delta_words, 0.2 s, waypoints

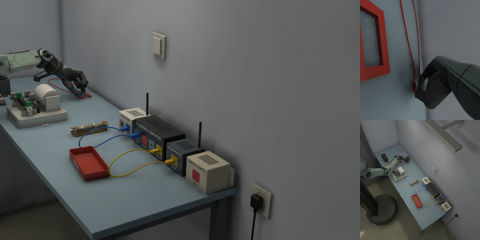R -428 731 2164, 59 79 -18, 33 -3 94, 0, tips 22 49 125, 26 62 128, 8 53 77, -14 51 68. Base. Camera 747, 1 36 93, 100 -4 0

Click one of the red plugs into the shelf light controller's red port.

R up 16 tipaway 0t504522487i505478485m500500499r500500499 B500500501
